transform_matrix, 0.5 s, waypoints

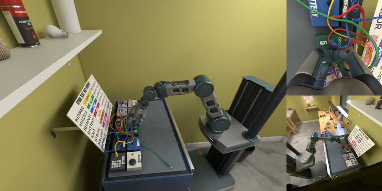R 707 -65 1034, 43 -8 -90, 52 -80 31, 4, tips 0 -10 157, 11 0 157, 0 13 157, -12 0 157. Base. Camera 771 561 1676, -19 -81 -55, -97 23 -1
matrix: 0.741 0.517 0.428 0.707 0.600 -0.797 -0.075 -0.065 0.302 0.312 -0.901 1.034; gripper: 0.004; thumb: 0.000 -0.010 0.157; index: 0.011 0.000 0.157; middle: 0.000 0.013 0.157; ring: -0.012 0.000 0.157
base: 0.000 0.000 0.000

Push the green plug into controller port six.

matrix: 0.740 0.516 0.432 0.709 0.600 -0.797 -0.076 -0.065 0.305 0.315 -0.899 1.021; gripper: 0.000; thumb: 0.000 0.018 0.137; index: -0.028 0.000 0.123; middle: 0.000 -0.029 0.123; ring: 0.029 0.000 0.123
